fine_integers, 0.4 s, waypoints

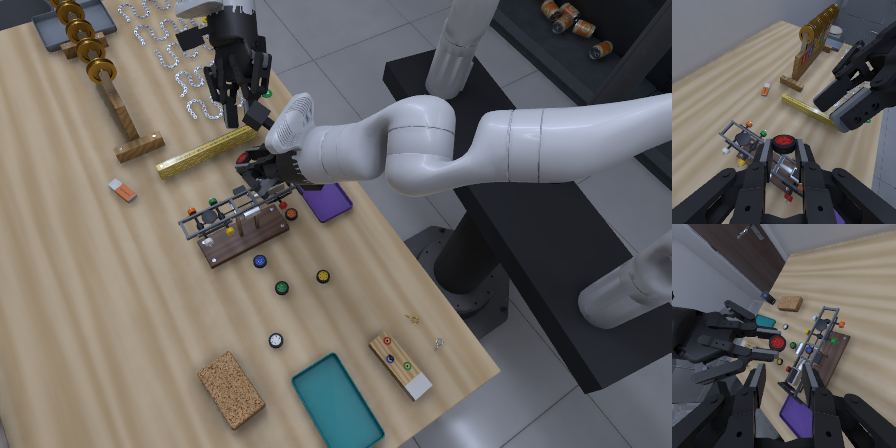R 643 -143 263, 22 78 -59, 56 -60 -57, 40. L 651 -60 240, 45 -61 -65, -76 -64 8, 25. Camera 744 364 828, -25 -41 -88, -91 40 7
64278,-14254,26265,-21946,-5655,-5820,3998,65139,-6047,24001,23124,-10229,10131,2470

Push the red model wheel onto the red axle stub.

57305,-18596,22660,-22233,-6597,-6800,3996,64630,-4897,23343,24619,-6200,9895,0
